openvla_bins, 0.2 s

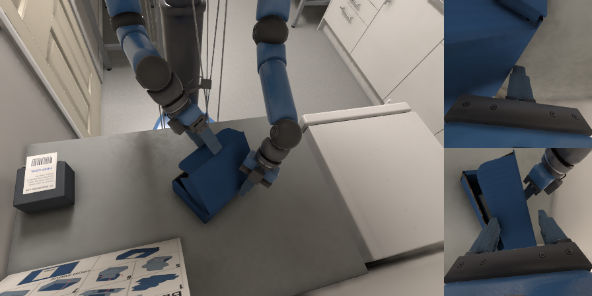R -39 -10 668, 50 69 51, 55 20 -81, 71. L 63 125 740, -42 71 57, 83 55 -8, 0. Base. Camera 756, 12 -51 -85

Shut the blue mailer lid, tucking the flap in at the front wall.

134 132 121 125 131 127 218 126 130 129 128 128 128 0 128 128 128
